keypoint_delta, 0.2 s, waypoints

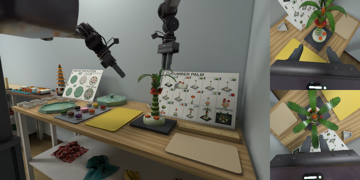R 160 17 753, -9 99 -7, -49 1 87, 25. L -64 52 735, 64 76 5, 7 0 -100, 70. Base. Camera 1095, 0 18 98, 100 0 0

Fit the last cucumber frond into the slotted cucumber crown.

R496501498497501504502501496 L501500500 B500500500
